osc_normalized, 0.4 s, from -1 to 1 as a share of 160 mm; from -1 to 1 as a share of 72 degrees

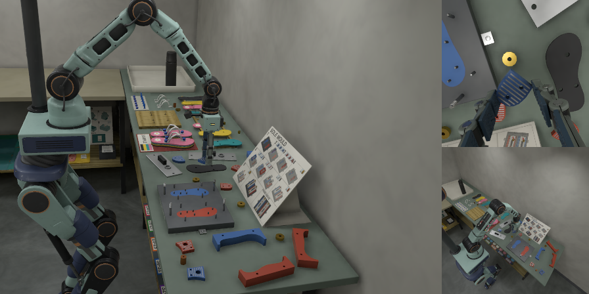R 532 -52 846, 0 -1 -100, 0 100 -1, 50. Base. Camera 169 -1477 1559, 25 87 -41, 97 -24 8

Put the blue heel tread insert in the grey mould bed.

[-0.168, -0.152, 0.004, 0.001, -0.004, -0.334, 0.41, 0.000, 0.000, 0.000]
